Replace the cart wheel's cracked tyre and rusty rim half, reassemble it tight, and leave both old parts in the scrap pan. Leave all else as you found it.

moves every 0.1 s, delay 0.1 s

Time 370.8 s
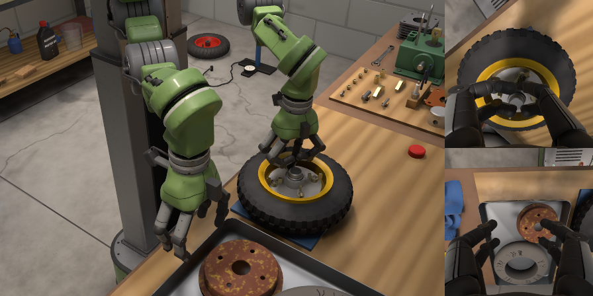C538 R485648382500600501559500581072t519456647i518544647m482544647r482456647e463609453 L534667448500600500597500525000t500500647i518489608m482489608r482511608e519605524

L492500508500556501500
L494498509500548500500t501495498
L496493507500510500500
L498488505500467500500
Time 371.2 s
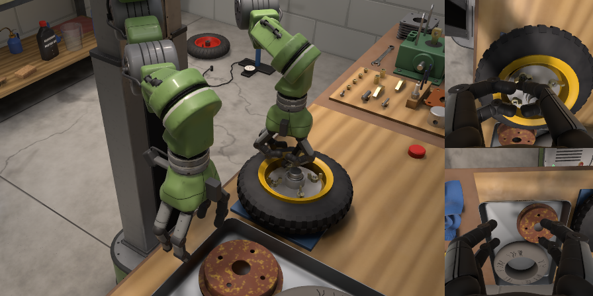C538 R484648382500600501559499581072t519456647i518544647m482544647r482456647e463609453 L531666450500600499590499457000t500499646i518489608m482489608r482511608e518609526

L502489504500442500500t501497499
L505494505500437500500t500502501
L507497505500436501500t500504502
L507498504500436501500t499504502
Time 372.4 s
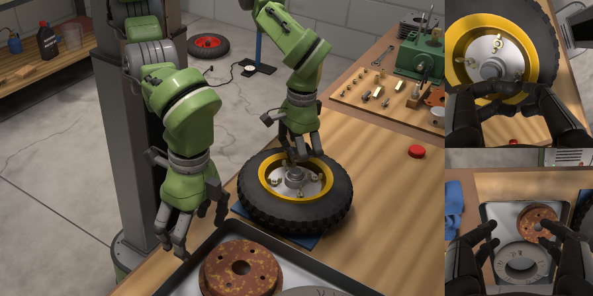C538 R484648382500600500559500581072t519456647i518544647m482544647r482456647e463609453 L537666453500600500456500590000t500500647i518489608m482489608r482511608e519598529

L501499491499558500500
L498499491499563500500t500497499
L495500492499564500500t501496499
L492500494500565500500t501495498
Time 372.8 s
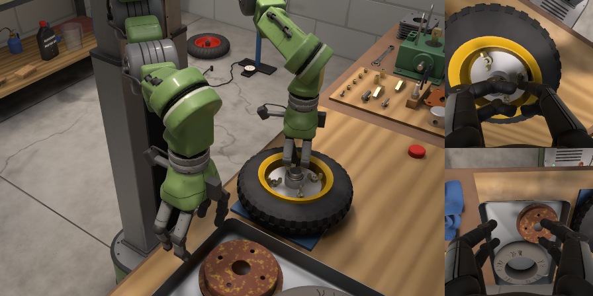C538 R484648382500600500559500581072t519456647i518544647m482544647r482456647e463609453 L537667450500600500531500595000t500504648i518489608m482489608r482511608e520600526

L490500496500564500500t501494498
L489499499500564500500t501494498
L489499502499564500500t501494498
L490499505500565500500t501493498
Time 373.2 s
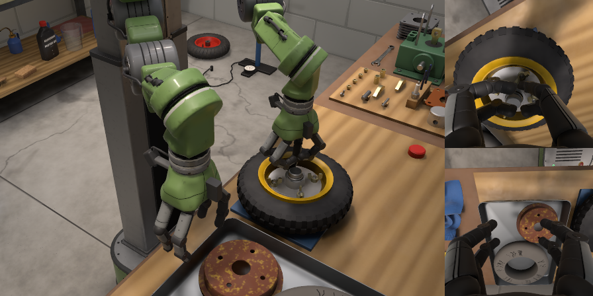C538 R485648382500600501559500581072t519456647i518544647m482544647r482456647e463609453 L534667448500600500593500536000t500502648i518489608m482489608r482511608e519603524

L491500508500565500500t501493497
L493499509500556500500t501493497
L495493507500514501500
L498487505500469501500
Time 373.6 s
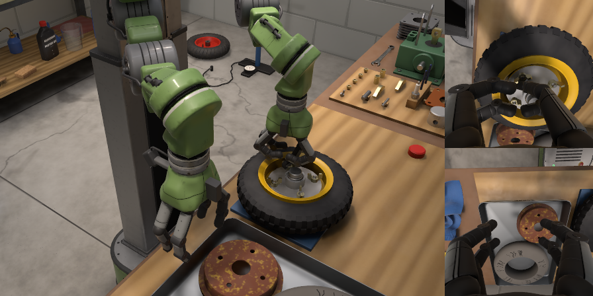C538 R484648382500600501559499581072t519456647i518544647m482544647r482456647e463609453 L531667450500600499591499458000t500500647i518489608m482489608r482511608e518607527

L502489505500443500500
L505494505501437500500t500501501
L507497504500436500500t499504502
L507499504500440500500
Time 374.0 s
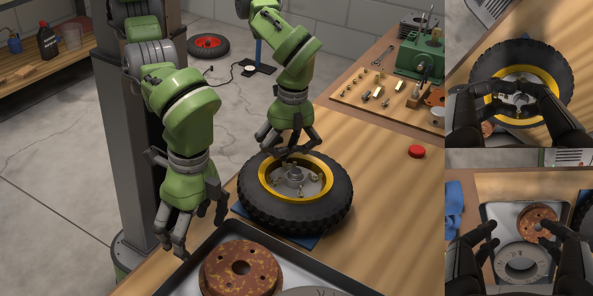C538 R484648382500600500559500581072t519456647i518544647m482544647r482456647e463609453 L532663451500600500594500533000t501496645i518489608m482489608r482511608e518603528

L504500504500461500500t500503501
hold
Lt500501500
hold
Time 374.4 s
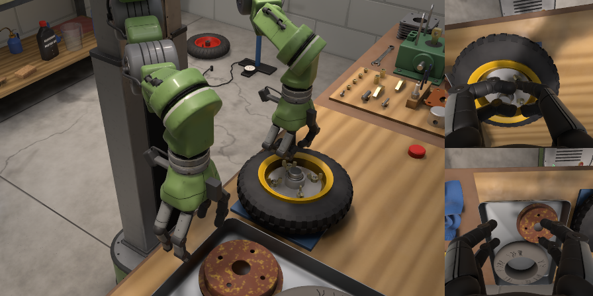C538 R484648382500600501559500581072t519456647i518544647m482544647r482456647e463609453 L534663452500600500570500571000t500500647i518489608m482489608r482511608e518600528

L500499501500496500500
L502499502500475500500
L505499504500452500500
L506501505499439500500
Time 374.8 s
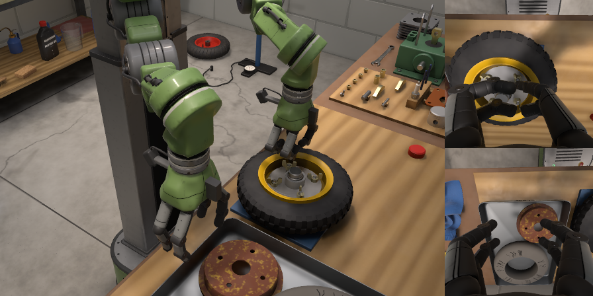C538 R484648382500600500559500581072t519456647i518544647m482544647r482456647e463609453 L535663452500600500553500585000t500500647i518489608m482489608r482511608e518599528

L506502505499437500500
L504507504500437500500
L502511502500445500500
L502509497500486500500
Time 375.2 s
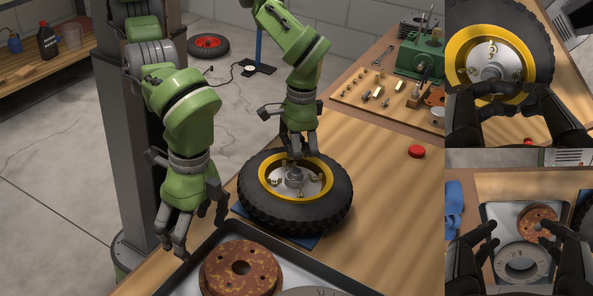C538 R484648382500600500559500581072t519456647i518544647m482544647r482456647e463609453 L537665454500600500468500595000t500500647i518489608m482489608r482511608e519596529

L502503493500532500500
L501500491499558500500
L498499491499564500500
L495499492500564500500t501496499
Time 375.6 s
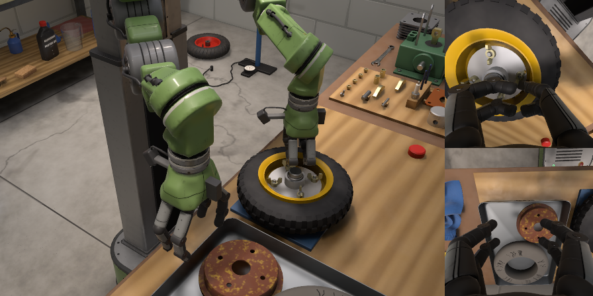C538 R484648382500600500559500581072t519456647i518544647m482544647r482456647e463609453 L537667451500600500509500600000t500503648i518489608m482489608r482511608e520597526

L493499494500564500500
L491500496499565500500t501494498
L489500499499565500500
L488499502500565500500t501493497
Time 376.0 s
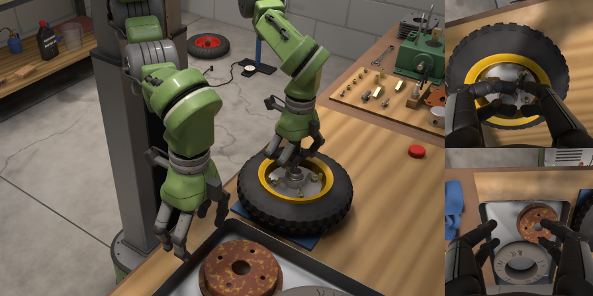C538 R485648382500600500559500581072t519456647i518544647m482544647r482456647e463609453 L535667448500600500583500556000t500503648i518489608m482489608r482511608e519600524

L489499504500565500500t501493497
L491500507500564500500t501493497
L493499509500556500500t501493497
L495493508500515500500
